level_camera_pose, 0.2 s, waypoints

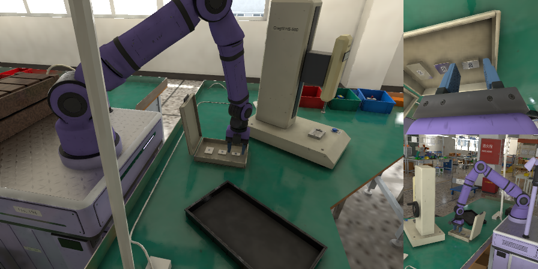R 152 576 846, -1 100 0, 97 1 -25, 49. Camera 614, 0 51 86, 100 0 0
R538644461499600500597501475049

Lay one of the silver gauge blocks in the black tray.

R538648461500600500597500475049
